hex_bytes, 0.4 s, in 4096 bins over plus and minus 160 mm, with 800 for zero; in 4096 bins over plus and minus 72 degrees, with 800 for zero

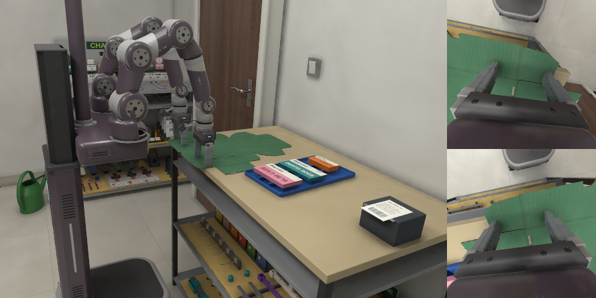R -60 527 1349, -2 100 5, -45 -6 89, 89. L -172 526 1567, 3 100 -6, -45 7 89, 91. Base. Camera 544, 1 34 94, 100 -4 0

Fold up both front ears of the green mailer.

80C87082F8008008000B380687281A8008008000838007FC7FE
